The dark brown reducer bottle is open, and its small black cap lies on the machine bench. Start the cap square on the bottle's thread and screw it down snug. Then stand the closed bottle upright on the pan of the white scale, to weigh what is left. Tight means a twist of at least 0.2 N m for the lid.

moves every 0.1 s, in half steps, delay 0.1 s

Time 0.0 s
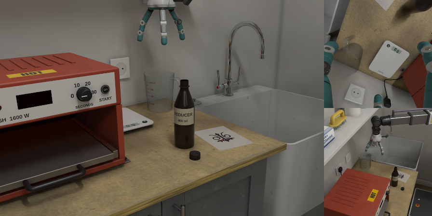C518 R499531518500600500418500443142t500418647i571541647m429541647e523470509

hold
R505500490501500504500t500504500i497498500m503498500
R514500475505500509500t500507500i494497500m506497500
R526498453507500517500t500510500i492495500m509495500
R535496434509500523500t500510500i491495500m509495500
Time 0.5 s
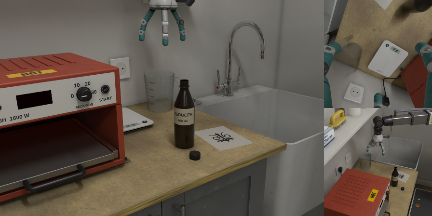C518 R501531515496600502418498443137t500424647i566538647m434538647e525470506

R541494419507502525500t500509500i491495500m509495500
R543492413505502524500t500507500i491495500m509495500
R542490409502500522500t500505500i491495500m509495500
R542490407502500520500t500505500i491495500m509495500
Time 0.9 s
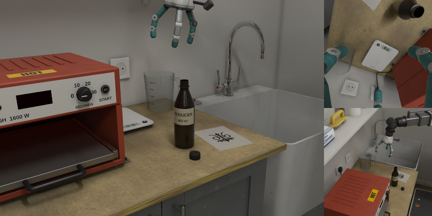C518 R509530498479598507419487443113t500435647i555532647m445532647e543470489

R542490407499500517500t500506500i491495500m509494500
R540492407498500513500t500507500i491494500m509494500
R540494409495500512500t500508500i491494500m510494500
R540494407494500508500t500508500i490494500m510495500
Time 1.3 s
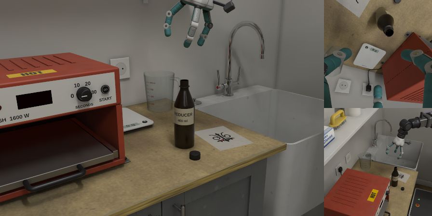C518 R517528478468594507421477443092t500442647i545526647m455525647e560470472

R540496407493500506500t500508500i490494500m510494500
R538498410492500502500t500508500i490494500m510494500
R527500434494500500500t500508500i490494500m510494500
R512500469t500509500i495497500m505497500
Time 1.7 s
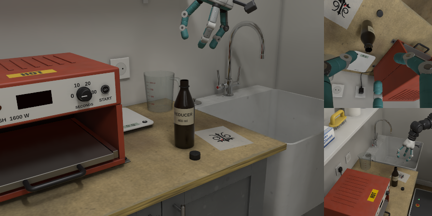C518 R525527459464593503422472445067t500452647i534519647m467519647e571470458

Rt500510500i495497500m505497500
Rt500511500
R500500500t500502499i497499499m503499499
Rt500508498i488494496m511494496
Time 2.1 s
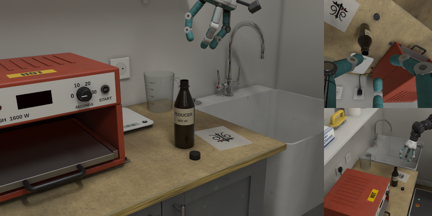C518 R526527457465594502422471445050t500464647i528516647m473516647e572470455

Rt500503500i499500500m500500499
R501502502t500504501m498501501
R500510500t500502500i499500500m501500500e499510502
R500522500t500502500i503501500m497501501e498522501
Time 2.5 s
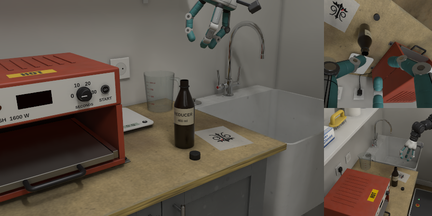C518 R526528457465594502422472445044t500468647i525515646m475515646e572470455

R500534500t500501500i502501500e500534500
R500544500e498542501
R500552500e496546501
R500560500e492546502
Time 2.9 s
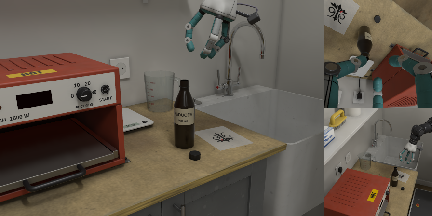C518 R526535457465594502422472445045t500469647i526515646m473515646e572476455

R500558500e494546502
R500558500e496546501
R500556500e498546501
R500556500e500546500
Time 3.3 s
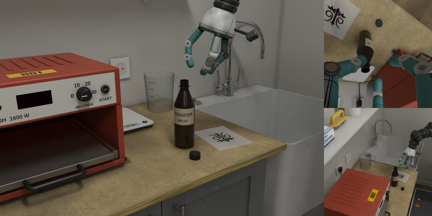C518 R526545457466594502421473445046t500469647i527515646m473515647e571486455

R500558500e498546501
R500558500e498546501
R500556500e499546502
R500554500e501546502
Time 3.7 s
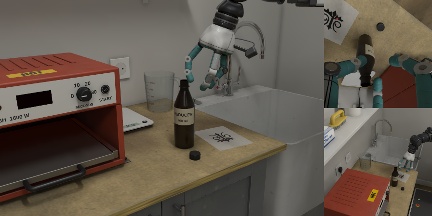C518 R526555457466594502421473445046t500469647i527515646m473515647e571496455

R501556502e499546502
R501558502e498546501
R500558500e498546501
R500554500e500546500
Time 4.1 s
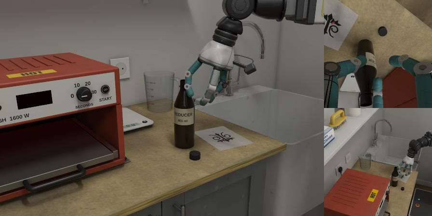C518 R526565457466594502421473445046t500469647i527515646m473515647e571506455

R500556500e500546500
R500556500e498546501
R500552500e500546500
R500544500e506546500
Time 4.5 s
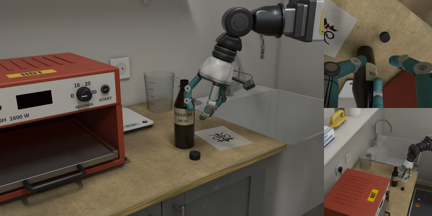C518 R526575457466594502421473445046t500469647i527515646m473515647e571516455

R500532500e506534500
R500516500e502518501
hold
hold
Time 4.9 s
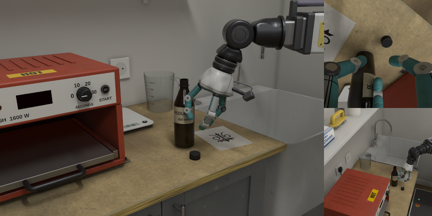C518 R525581457465594502422471445046t500469647i527515646m473515647e572523455

R502500499m500501500
R501500498
R503502495499500498500
hold
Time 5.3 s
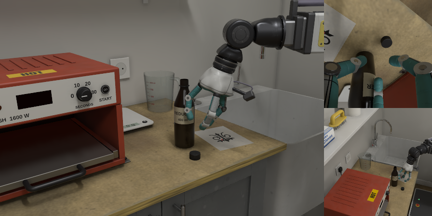C518 R526581457465594502422472445046t500469647i527515646m474516647e572523455

R503502495
R503502495499500498500m499499500
R502502493
R502500491497500497500
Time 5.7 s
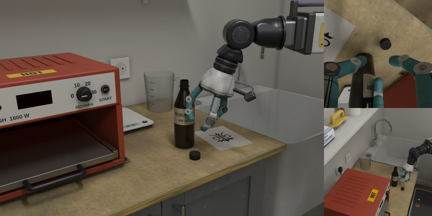C518 R526581456466594501421473445046t500469647i527515646m473516647e572523454

R504500486
R506502484498500494500
R499508484499502490500
R489510484499504484500
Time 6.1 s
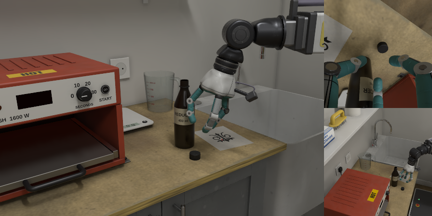C518 R527582453469595500420475445046t500469647i527515646m473515647e571523453

R479512485498506478500
R475512486498506471500
R473510491497506470500
R474506497499504473500
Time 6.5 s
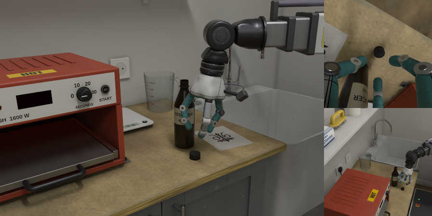C518 R524584450486599500415488449046t500469647i527515646m473515647e559523450

R481502499500504479500
R490500501500504485500
hold
R498498501
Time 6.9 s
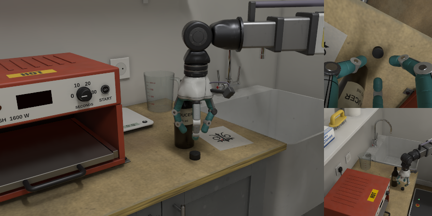C518 R520585450500600500413500451046t500469647i527515646m473515647e546523450

hold
hold
R500502500
R500510500e498510499
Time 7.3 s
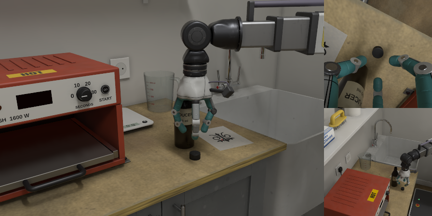C518 R520585450500600500413500451046t500469647i527515646m473515647e545523450

R500526500e498526499
R500542500e498540499
R501554502e498546501
R501558502e498546501
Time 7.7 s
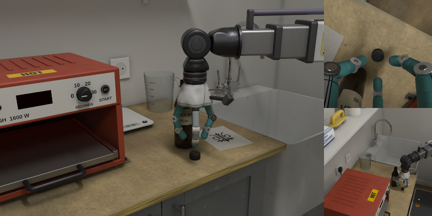C518 R520591449500600500413500451046t500469647i527515646m473515647e545528450

R500556500e498546499
R500548500e498546499
R500532500e498532499
hold
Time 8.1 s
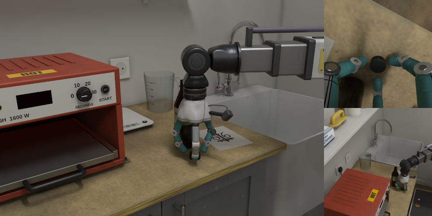C518 R520601450500600500413500451046t500469647i527515646m473515647e545538450

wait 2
R500500500
hold
Rt500504500i497499500m503499500
Rt500505500i496498500m504498500
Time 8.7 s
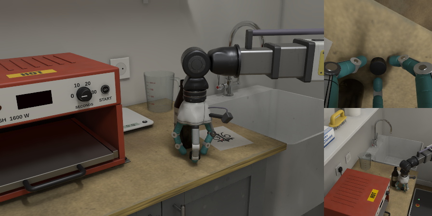C518 R520601450500600500413499451046t500469647i527515646m473515647e545540450

Rt500505500m504498500
Rt500505500i496498500m504498500
Rt500505500i496498500m504498500
Rt500505500i496498500m504498500
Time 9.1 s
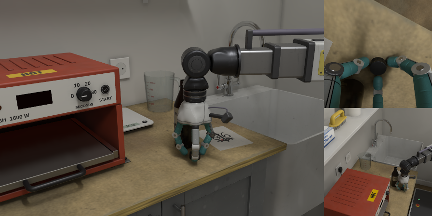C518 R520601450500600500413499451036t500475647i523513646m477513647e545540450

Rt500505500i496497500m504497500
Rt500505500i496497500m504497500
Rt500500499i501500500m504497500
Rm504498500
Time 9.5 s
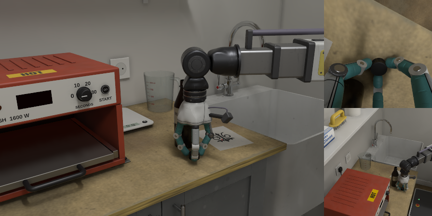C518 R520601450500600500413499451027t500480647i519512647m481511647e545540450

Rt500506498i494496498m505497498
Rt500516494i481489491m515492492
Rt500521491i475485486m521488487
Rm521488487
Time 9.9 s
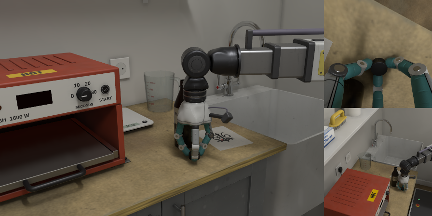C518 R520601450500600500413499451024t500481647i519512647m484509646e545540450

hold
Ri477484486
Rm521489487
hold
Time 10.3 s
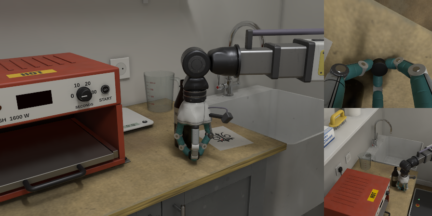C518 R520601450500600500413499451023t500482646i518512647m484509646e545540450

hold
R500498500
R500492500e498492499
R500480500e498480499
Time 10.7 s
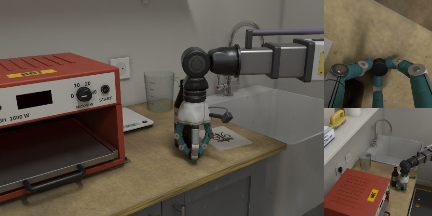C518 R520601450500600500413499451022t500482646i519512647m485509646e545540450

R500468500e498468499
R500458500e498460499
R500450500e498456499
R500442500e498454499
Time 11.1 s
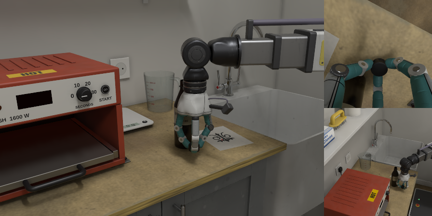C518 R520594450500600500413500451022t500482646i519512647m485509646e545534450

R500438500e498454499
R500442500e498454499
R500440500e499454498
R502440501e499454498
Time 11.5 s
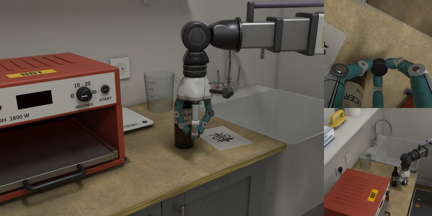C518 R520584450500600500413499451022t500482646i519512647m485509646e545524450

R502440501e499454498
R500442500e498454499
R498442501e496454499
R500440500i477483485m521490487e498454499
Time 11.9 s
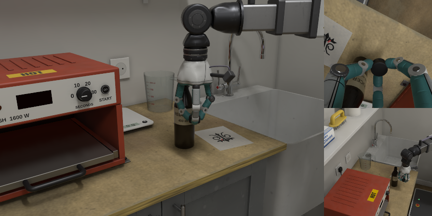C518 R520574450500600500413499451022t500482646i519512647m485509646e545514450

R500440500e498454499
R500438500e498454499
R500442500m520490488e498454499
R500442500e498454499
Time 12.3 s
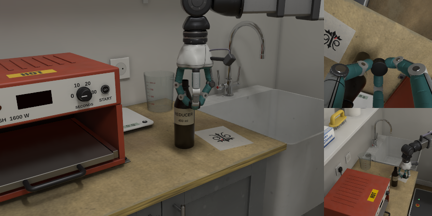C518 R520564450500600500413500451022t500482646i519511647m485509645e545504450

R500440500e498454499
R500442500e498454499
R500442500e499454498
R502444499e499454498
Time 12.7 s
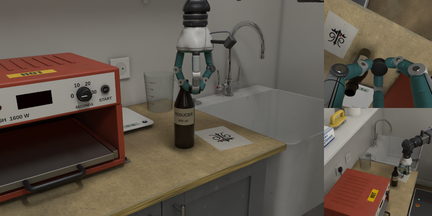C518 R520554450500600500413500451022t500482646i519511647m485509645e545494450

R500452500e498454499
R501464502t501518491i476485485m519489489e498464501
R501482502e498482501
R500496500
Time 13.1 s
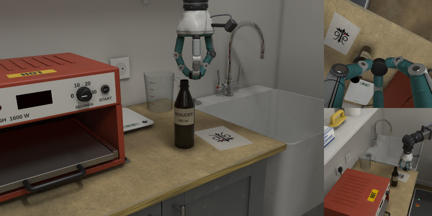C518 R520545450500600500413500451022t500482646i519511647m485509645e545484450

hold
hold
hold
R496498516502502499500
R489498534502506499500
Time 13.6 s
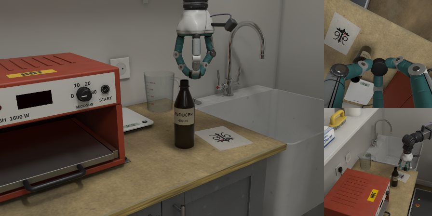C518 R520545450500600500413499451022t500482646i519511647m485509646e545484450

R483500557500512500500
R480500568500514500500
R480500568500514500500
R484500561500512500500t501518491i476485485
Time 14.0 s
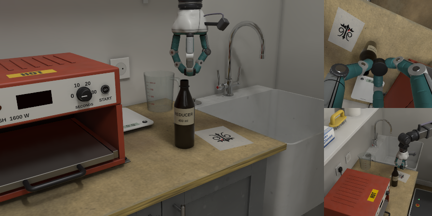C518 R517545460500600500409500458022t500482646i519511647m485509646e542484458

R491500546500510500500t501518492
R495500533t501518492
R497500518t501518491
Rt501518491
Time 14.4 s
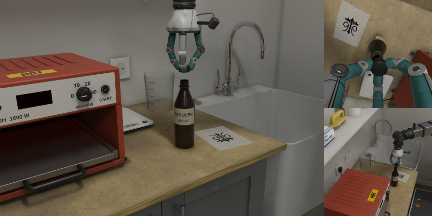C518 R515545470500600500407500464022t500482647i519511647m485509646e539484467

Rt501518491m519490489
R502500499500502500500t501518491i475484485
Rt501518491
R500500500t501518491i475484484
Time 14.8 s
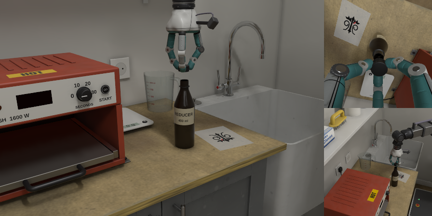C518 R515545471500600500407500464022t500482647i519511647m485509646e539484468

R500500500500496500500t501518491
R500500500500482500500t501518491
R499500498500464500500t501518490m518490489
R498500499500442500500t502518490
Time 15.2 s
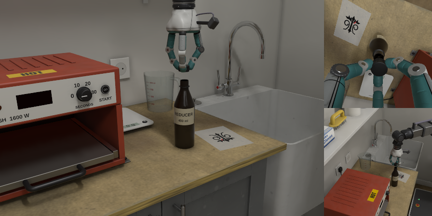C518 R515545471500600500408500460022t500482647i519511646m485509646e539484468

R498500501500424500500t502518491
R498500501500412500500t502519490i474483482m520489488
R500500500500406500500t502521489i471482480m523487486
R500500500500404500500t502523487i469480477m525486483
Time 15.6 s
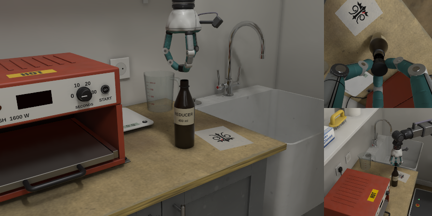C518 R514545471500600500439500420022t500482646i519512646m485509646e539484468

R500500500500404500500t502525486i468479476m527485482
R500500500500416500500t502524486
R500500500500430500500t502524486m527486482
R498500501500448500500t502524486i469480477
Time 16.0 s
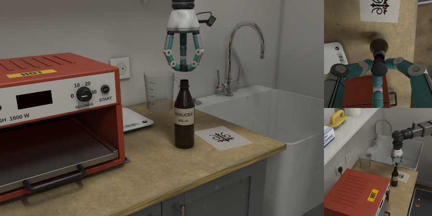C518 R514545471500600500501500400022t500482646i518512646m484508646e539484468

R498500501500464500500t502524486
R500500500500482500500t502519490i475483483m521490488
Rt502517492i477484486m518491490
Rt502517492i475483484
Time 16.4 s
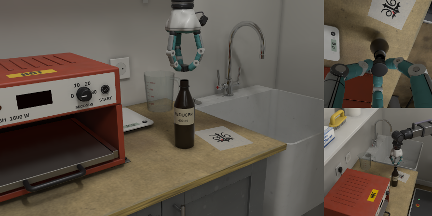C518 R514545471500600500529500404022t500482646i518512646m484509646e538484468

Rt502517492
Rt502518491
Rt502518491
R502500499t502518491
Rt502518491i475483483
Rt502518491
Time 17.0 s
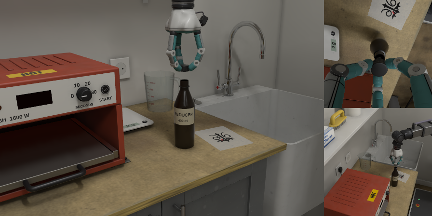C518 R514545471500600500529500404022t500482646i518512646m484509646e539484468

Rt502518491
Rt502518491
Rt502518491
R500510500t502518491m518492490e499510498
R500526500t502518491e499526498
R500542500t502518491i475482483e499540498
